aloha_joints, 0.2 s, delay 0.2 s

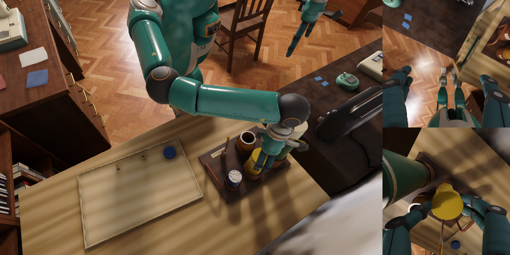R joints 87 60 -62 66 87 -92 98, 597 -332 164, 2 0 -100, 28 -96 0, 53, tips 0 -35 145, 12 35 146, -12 36 146. L joints 109 48 -68 89 -78 100 -23, 490 81 291, 0 -1 -100, 0 -100 1, 126, tips 0 75 145, 12 -74 147, -12 -74 147. Torso joints 459. Base. Camera 588 -661 742, -35 41 -84, 79 61 -3
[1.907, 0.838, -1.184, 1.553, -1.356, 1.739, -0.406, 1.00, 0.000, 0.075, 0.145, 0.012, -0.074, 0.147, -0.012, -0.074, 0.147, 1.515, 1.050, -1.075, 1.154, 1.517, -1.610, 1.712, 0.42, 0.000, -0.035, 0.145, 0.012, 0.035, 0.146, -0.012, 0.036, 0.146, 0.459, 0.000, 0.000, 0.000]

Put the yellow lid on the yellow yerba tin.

[1.907, 0.838, -1.184, 1.553, -1.355, 1.739, -0.406, 1.00, 0.000, 0.075, 0.145, 0.012, -0.074, 0.147, -0.012, -0.074, 0.147, 1.475, 1.040, -1.077, 1.167, 1.501, -1.572, 1.722, 0.30, 0.000, -0.014, 0.140, 0.012, 0.019, 0.143, -0.012, 0.020, 0.143, 0.459, 0.000, 0.000, 0.000]
